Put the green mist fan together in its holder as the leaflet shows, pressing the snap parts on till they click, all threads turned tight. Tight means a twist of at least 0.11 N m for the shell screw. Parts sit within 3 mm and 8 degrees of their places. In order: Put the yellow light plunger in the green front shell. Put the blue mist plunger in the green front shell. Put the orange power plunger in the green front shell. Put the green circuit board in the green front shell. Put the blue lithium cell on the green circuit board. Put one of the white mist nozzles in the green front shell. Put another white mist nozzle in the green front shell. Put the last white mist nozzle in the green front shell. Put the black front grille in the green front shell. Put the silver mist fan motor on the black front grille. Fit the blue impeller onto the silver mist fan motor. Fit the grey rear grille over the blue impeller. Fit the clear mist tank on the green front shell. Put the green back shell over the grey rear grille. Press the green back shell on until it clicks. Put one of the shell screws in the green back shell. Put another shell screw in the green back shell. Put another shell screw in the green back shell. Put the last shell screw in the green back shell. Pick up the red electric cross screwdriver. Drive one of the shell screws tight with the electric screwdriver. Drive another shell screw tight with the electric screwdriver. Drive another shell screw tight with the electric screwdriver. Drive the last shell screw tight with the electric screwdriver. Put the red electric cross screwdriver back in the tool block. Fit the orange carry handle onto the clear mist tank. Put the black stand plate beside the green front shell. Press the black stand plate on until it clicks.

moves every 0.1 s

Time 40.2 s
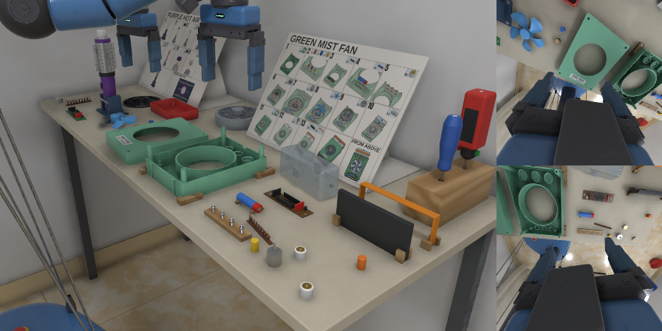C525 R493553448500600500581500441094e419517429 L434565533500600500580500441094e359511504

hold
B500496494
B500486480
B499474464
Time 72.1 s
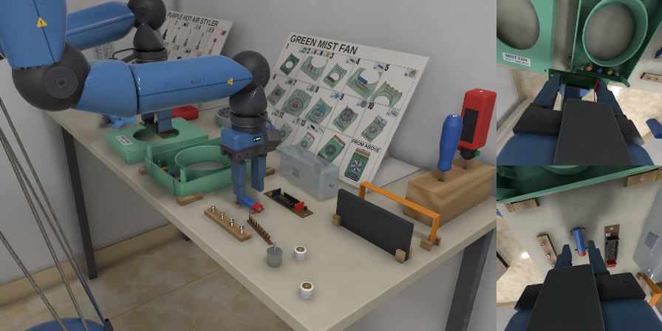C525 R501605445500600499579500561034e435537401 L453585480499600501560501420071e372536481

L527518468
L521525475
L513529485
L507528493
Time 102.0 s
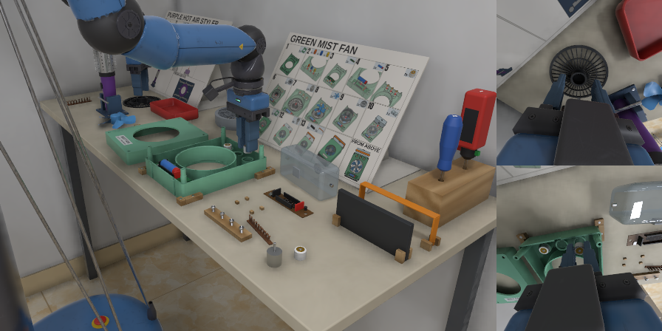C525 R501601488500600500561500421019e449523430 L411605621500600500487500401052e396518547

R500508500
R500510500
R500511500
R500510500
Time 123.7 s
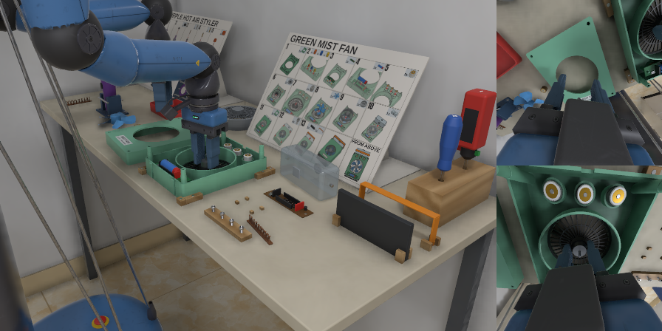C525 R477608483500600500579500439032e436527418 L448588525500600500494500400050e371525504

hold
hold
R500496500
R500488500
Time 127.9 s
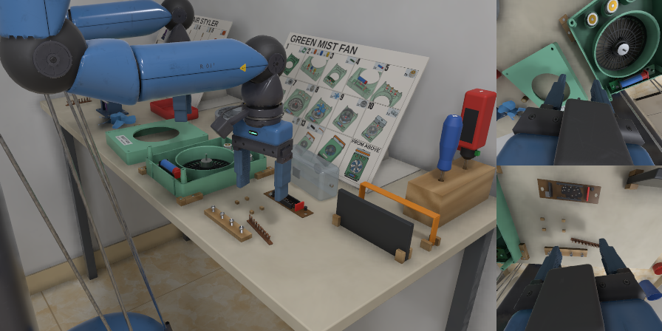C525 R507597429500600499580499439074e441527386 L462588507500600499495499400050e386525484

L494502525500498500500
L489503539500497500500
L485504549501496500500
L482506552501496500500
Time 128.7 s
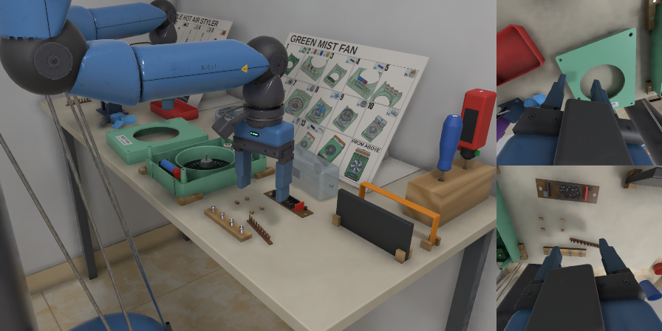C525 R508597429500600500579500439074e441527386 L445593545500600499506499400050e398527481

L458509533501495500500
L454509529501495501500
L452509526501496501500
L452508524501496501500
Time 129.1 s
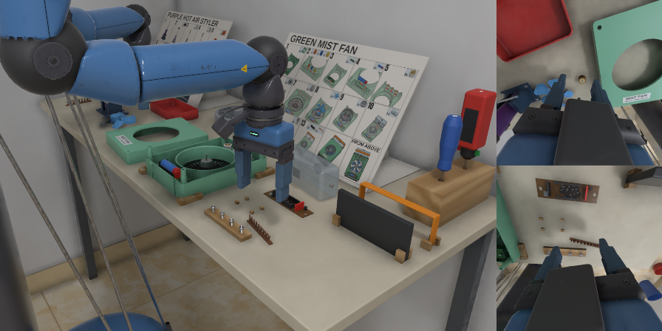C525 R507597429500600500579500439074e441527386 L425597558501600499513499401050e401527482

L452508523500496501500
L453509522500497501500
L456510520501498501500
L467511515
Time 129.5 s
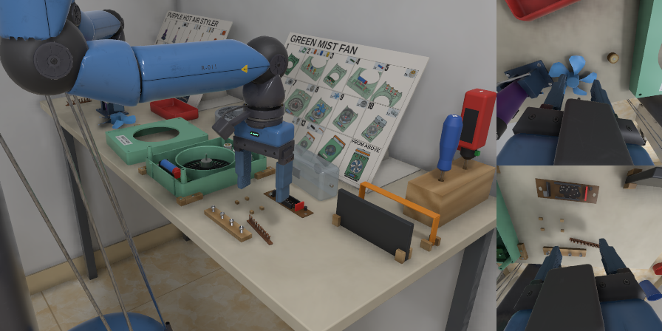C525 R508597429500600500579500439074e441527386 L406601567501600500517499402050e403527488

L479510509
L490505504
R500500500 L497501501
hold
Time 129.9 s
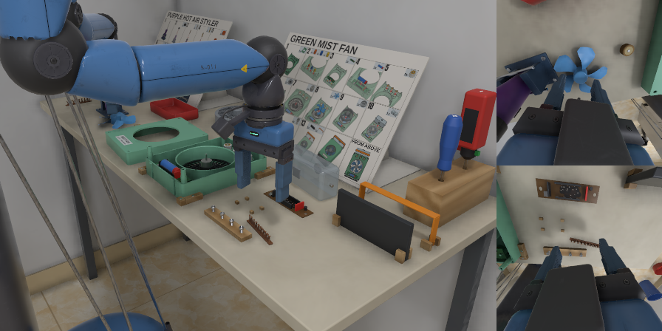C525 R507597429500600499579500439074e441527386 L402604568500600500517500402050e403527491

hold
L502509499500499501500
L503517499
L502514499
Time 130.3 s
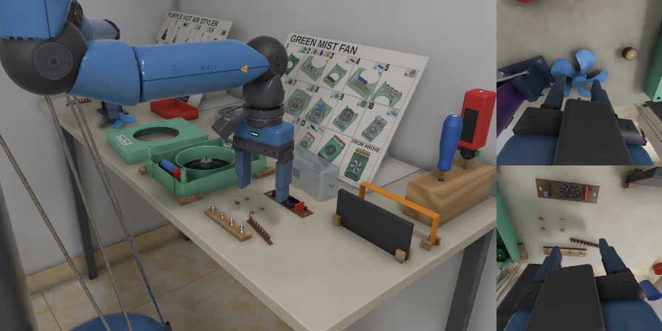C525 R507597429500600499579500439074e441527386 L403608568499600500518500402050e403527491

L501506500
hold
hold
L499500500500500500469
hold
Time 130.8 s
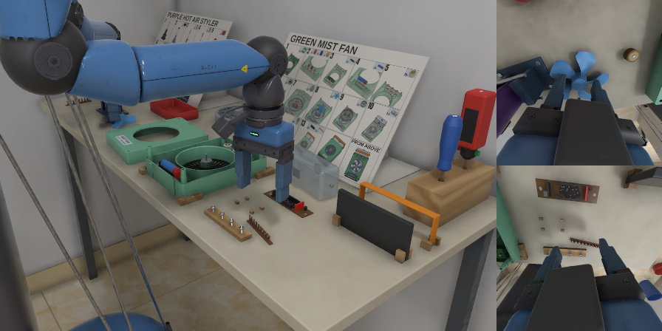C525 R507597429500600499579500439074e441527386 L403609568499600500518500402050e403527492

L500500500
hold
hold
hold
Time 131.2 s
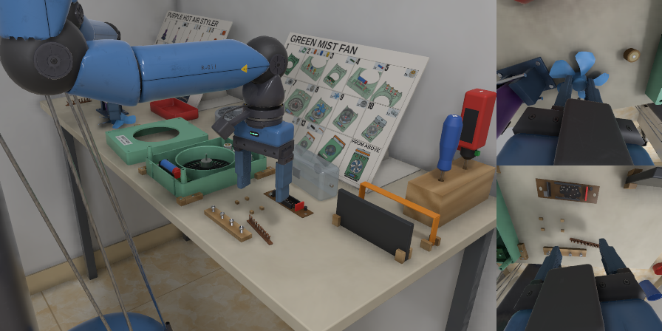C525 R507597429500600499579500439074e441527386 L403609568499600500518500402028e403527492

L500498500
L500490500
L500482499500499500500
L502478499500495500500
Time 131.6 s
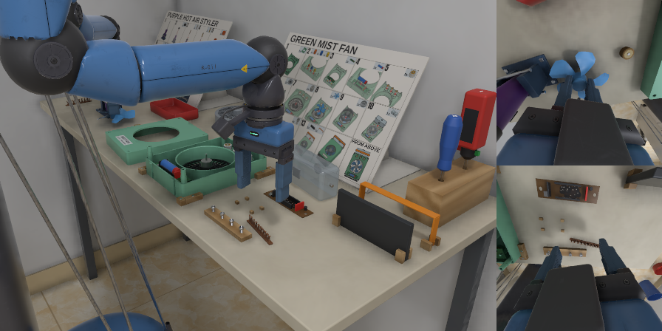C525 R507597429500600499579500439074e441527386 L403604568499600500520500402028e403527490

L506477498500490500500
L511477495500487500500
L516479493500486500500
L522482492500485500500
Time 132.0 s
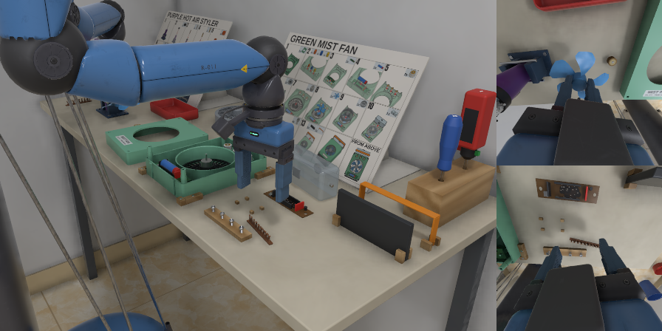C525 R507597429500600499579500439074e441527386 L409594566499600500539501408028e403527487

L528484489500484499500
L531487487500483499500
L532490486500482500500
L533493485499482499500
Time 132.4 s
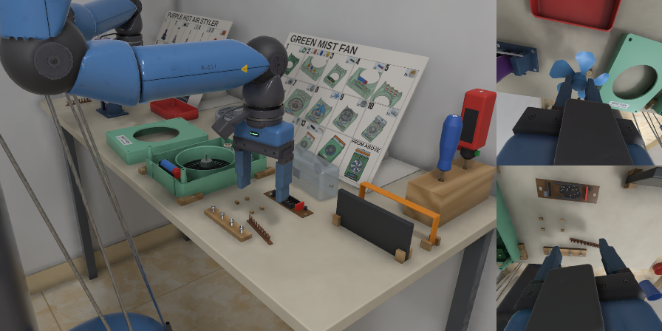C525 R507597429500600499579500439074e441527386 L423588560499600501562501422028e402527483

L534494485499482499500
L534496484500482499500
L533497483500483499500
L533498483500482499500
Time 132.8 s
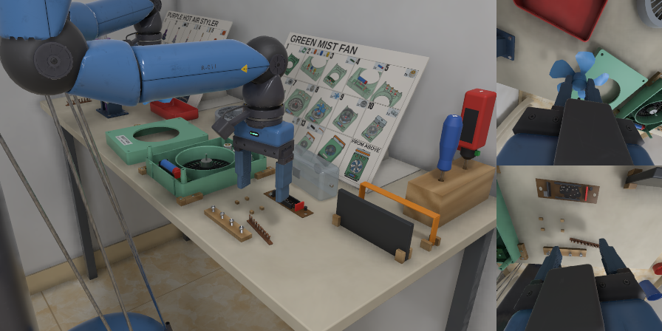C525 R507597429500600499579500439074e441527386 L437587553499600500581501441028e400527482

L533498482500482500500
L532498481500482500500
L531498479500482499500
L529497477499482499500
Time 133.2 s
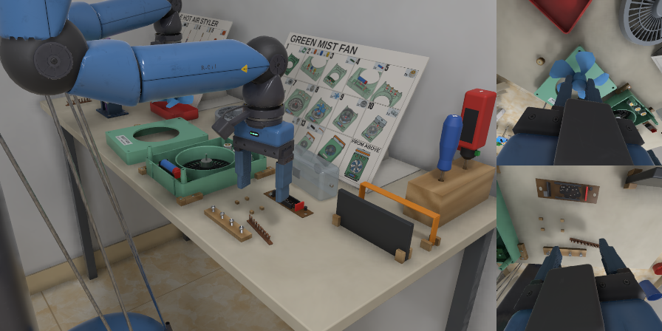C525 R508597429500600499579500439074e441527386 L451586544499600501594501466028e399527483

L527496475499482499500
L524495473500482499500
L520494469500482499500
L514493466500482499500
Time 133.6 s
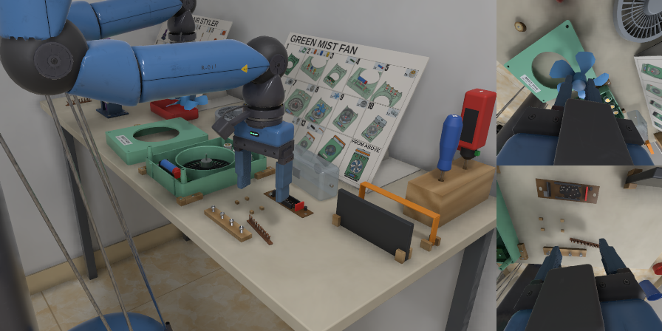C525 R508597429500600499579500439074e441527386 L461583531499600501600501494028e397527484

L509492465499482500500
L505492464499482500500
L503493464500482500500
L504495464500482499500
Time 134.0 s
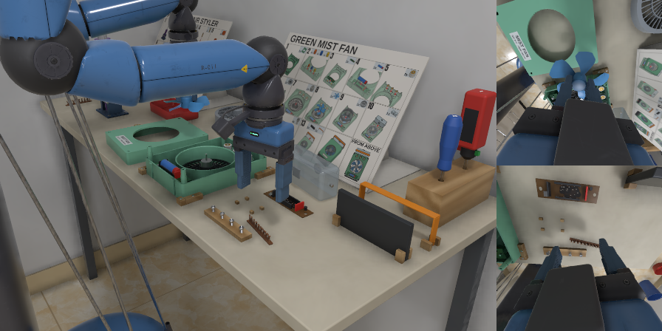C525 R507597429500600499579500439074e441527386 L464580515499600501598501521028e391526483

L506496463499483499500
L509498464499483500500
L513501465499482500500
L516504466499482500500
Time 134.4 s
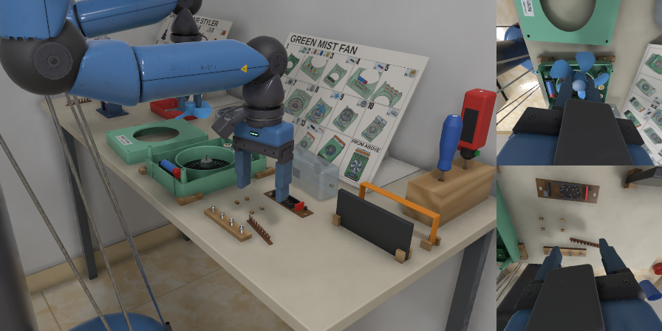C525 R507597429500600499579500439074e441527386 L468580499499600501588501547028e389526486

L517507468499482499500
L517511471499483499500
L517514474500484500500
L514518480500485500500
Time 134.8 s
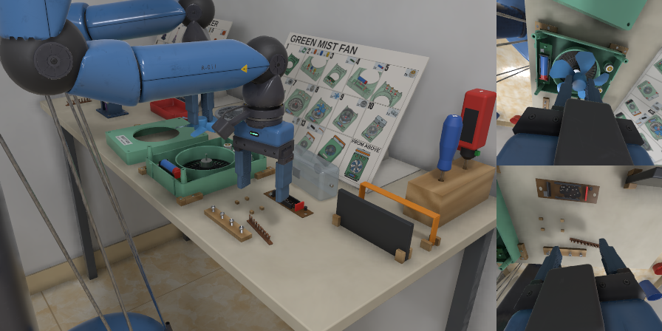C525 R507597429500600499579500439074e441527386 L475585487499600501574500568028e395527489

L510521486499486499500
L506521492499488499500
L504519496500490500500
L502511498500494500500
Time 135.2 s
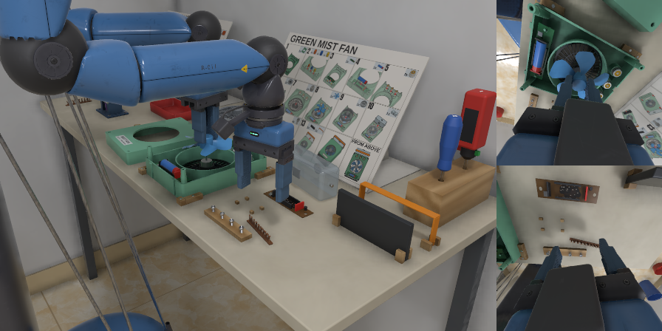C525 R507597429500600499579500439074e441527386 L478594484499600500561501579028e399527489

L500503499
hold
hold
L499502499
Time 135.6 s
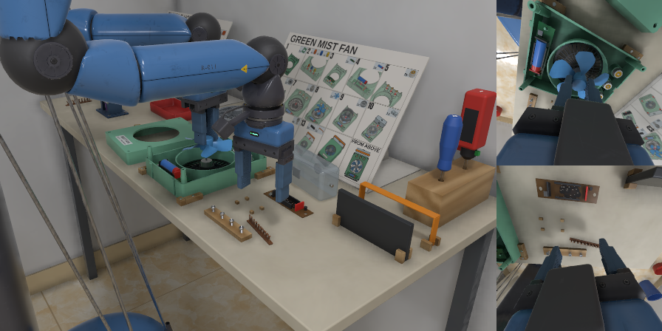C525 R507597429500600499579500439074e441527386 L478594483499600500560500580028e399527489

L498505497500500499500
L498506498
L499506499
L500507500
